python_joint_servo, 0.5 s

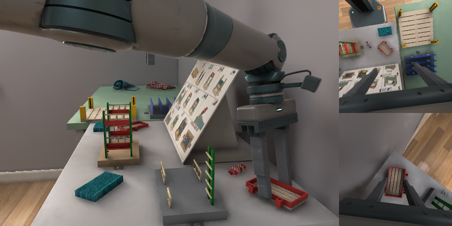R joints 82 19 -94 55 -105 82 100, 797 -223 822, 10 -19 -98, -88 -47 0, 57. L joints 102 55 -91 103 99 -97 48, 586 348 1045, 0 0 -100, 0 100 0, 128. Torso joints 687. Base. Camera 527 -668 1085, 13 96 -23, 99 -13 0
right.servo_j([1.425, 0.329, -1.645, 0.956, -1.827, 1.425, 1.751])
right.gripper.move(0.057)
left.servo_j([1.786, 0.966, -1.590, 1.798, 1.725, -1.696, 0.840])
left.gripper.move(0.128)
torso.move(0.687)
base.move(0.000, 0.000, 0.000)

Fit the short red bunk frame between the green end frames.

right.servo_j([1.546, 0.396, -1.642, 1.144, -1.766, 1.510, 1.714])
right.gripper.move(0.053)
left.servo_j([1.788, 0.966, -1.589, 1.797, 1.726, -1.697, 0.840])
